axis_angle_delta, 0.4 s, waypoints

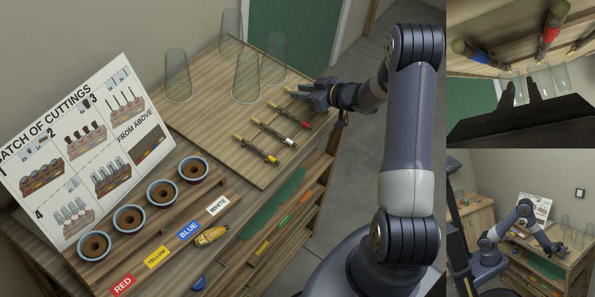R 550 -291 66, 88 8 -47, -8 100 1, 27. Base. Camera -27 600 1139, 43 -44 -79, -71 -71 1

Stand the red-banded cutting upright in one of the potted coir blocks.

position: -0.2 0.2 0.2; rotation: -0.55 -0.51 -0.66 0.1
base: -5.4 4.9 0.0
